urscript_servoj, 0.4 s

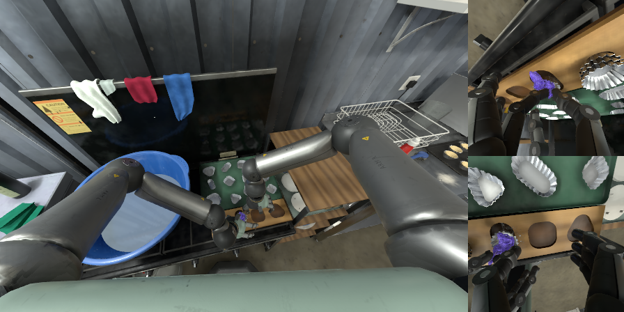R joints 83 17 -123 104 -67 -17 -102, 408 -127 791, 3 -17 -99, 16 -97 17, 84, tips 0 -51 145, 23 50 147, 0 51 147, -23 50 147. L joints 65 14 -124 110 -32 -61 42, 362 -35 758, 44 -25 -86, 50 86 1, 0, tips 0 17 145, 23 -77 145, 0 0 146, -23 -78 145. Torso joints 795. Base. Head -2 50. Camera 132 -3 1517, 64 -2 -77, -3 -100 0
servoj([1.4478, 0.2909, -2.1495, 1.8149, -1.1707, -0.2979, -1.7768]) # right
rq_move(85) # right
set_thumb([0.000, -0.051, 0.145]) # right
set_index([0.023, 0.050, 0.147]) # right
set_middle([0.000, 0.051, 0.147]) # right
set_ring([-0.023, 0.050, 0.147]) # right
servoj([1.1323, 0.2415, -2.1590, 1.9218, -0.5659, -1.0714, 0.7407]) # left
rq_move(255) # left
set_thumb([0.000, 0.017, 0.145]) # left
set_index([0.023, -0.077, 0.145]) # left
set_middle([0.000, 0.000, 0.146]) # left
set_ring([-0.023, -0.078, 0.145]) # left
set_torso([0.795])
set_base([0.000, 0.000, 0.0000])
set_head([-0.0335, 0.8743])

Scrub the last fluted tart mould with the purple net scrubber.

servoj([1.4333, 0.2667, -2.1472, 1.7986, -1.1722, -0.3012, -1.7655]) # right
rq_move(84) # right
set_thumb([0.000, -0.052, 0.145]) # right
set_middle([0.000, 0.050, 0.147]) # right
servoj([1.1331, 0.2423, -2.1592, 1.9225, -0.5654, -1.0704, 0.7407]) # left
set_thumb([0.000, 0.002, 0.139]) # left
set_middle([0.000, 0.020, 0.134]) # left
set_base([0.000, 0.000, -0.0001])
